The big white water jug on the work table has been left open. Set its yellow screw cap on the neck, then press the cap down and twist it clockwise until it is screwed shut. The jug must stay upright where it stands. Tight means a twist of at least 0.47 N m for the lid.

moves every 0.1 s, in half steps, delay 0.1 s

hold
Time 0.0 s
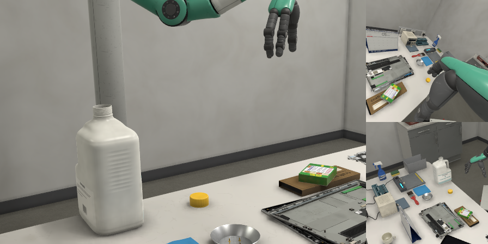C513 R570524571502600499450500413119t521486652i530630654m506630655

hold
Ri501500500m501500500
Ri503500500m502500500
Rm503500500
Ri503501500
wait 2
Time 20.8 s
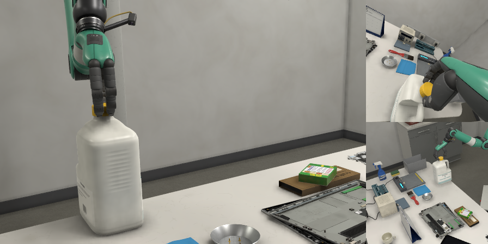C513 R457546505500600499509499400037t514527652i534582654m509587654

R504518501500536500500t509527494
R503518500502524501500
hold
R500516500
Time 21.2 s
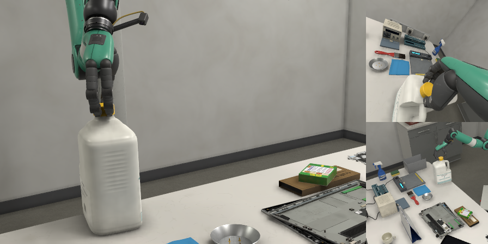C513 R458546505500600499492499400037t511527652i534581654m509587654

hold
R498516499502506501500
R500516497500514500500
R499516494500522500500
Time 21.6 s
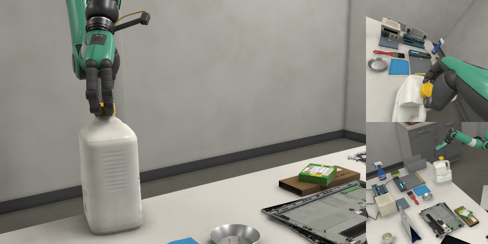C513 R458546505500600500489500401037t511526652i534580653m509586654

R497516493502528501500
R496516495502528501500
R497516498500518500500
hold
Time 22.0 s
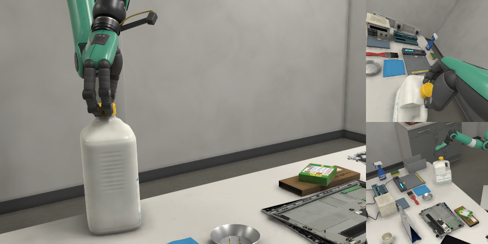C513 R459546504500600500474500404036t509526652i534580653m509586654

hold
hold
R493512500502488501500t508514498i499496499m500494498
R492508501502474501500t501500500i500499500m500499500
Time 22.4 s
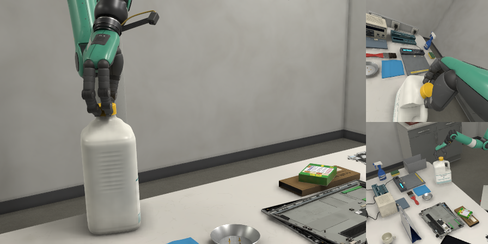C513 R459546504500600500473500404037t509526652i534580653m509586654

R489504502500476500500t499499500i500501500m500501500
R489498502500484500500t497499500i500501500m500502500
R492492501502492501500t497499500i499501500m500503500
R494486501500498500500t498498499i499501499m500503500
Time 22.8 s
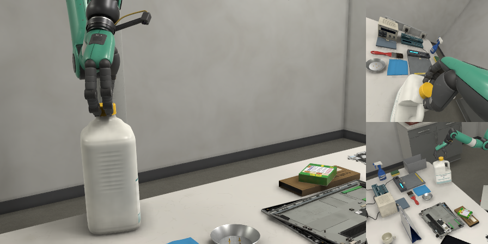C513 R458546505500600500489500401042t510523652i535583654m509588654

R498472503494500498500t504494500i499511500m500508500
R497456508488500496500t508489501i499518500m500513500
R495440514481500496500t510485501i499525500m500517500
R491432523476500495500t507490501i500516500
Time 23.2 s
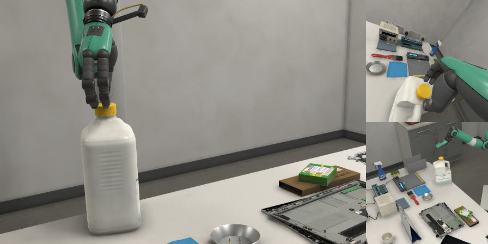C513 R457538505502600493489494401062t515516652i534598654m509598654

R490430532477500494500t504494500i500507500
R487436535477500494500t502499500
R488446533482500494500t502500500i500499500
R488458531488500496500
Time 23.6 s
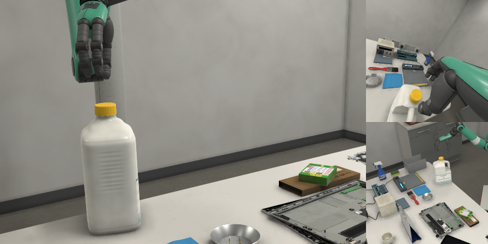C513 R455523512506597475488476404080t520508653i533609654m509608654

R491470523490500497500
R493480520
R497488510497500500500
R499496502
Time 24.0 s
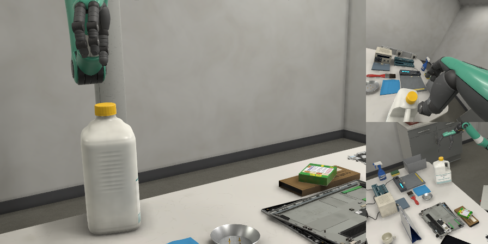C513 R453517516508595469488470405080t521508653i533608654m509608654

hold
hold
hold
hold
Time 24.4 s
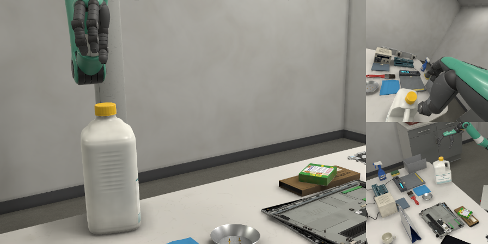C513 R453517516508595469488470405080t521508653i533608654m509608654

hold
hold
hold
hold
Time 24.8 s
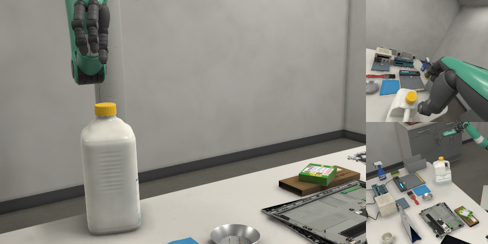C513 R453517516508595469488470405080t521508653i533608654m509608654

done
